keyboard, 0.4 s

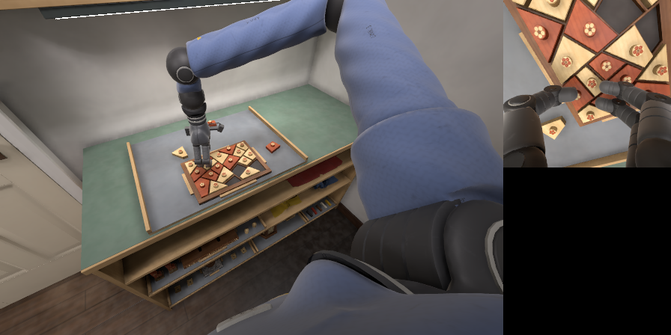R -183 546 569, 0 100 0, 7 0 -100, 30, tips 0 -27 159, 15 28 160, -15 25 160. Base. Camera 1434, 0 73 69, 100 0 0

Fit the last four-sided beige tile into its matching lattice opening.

> a72 r2 w39 e1 x1
